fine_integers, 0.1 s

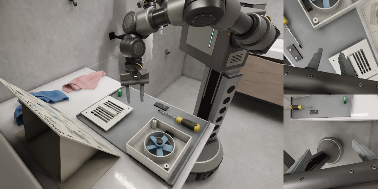R 354 -151 274, 14 41 -90, 71 -68 -20, 110. L 573 175 116, 5 21 -98, 98 -22 0, 44. Base. Camera 758 675 527, -32 -74 -59, -92 39 0
35356,-15142,27355,-25715,-10302,-4087,11000,57345,17518,11596,-23379,-18777,-2543,4395,0,0,0

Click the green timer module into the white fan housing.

35359,-15165,27330,-25702,-10296,-4090,11000,57993,10891,11694,-19979,-22809,-1507,4395,-1,1,-3
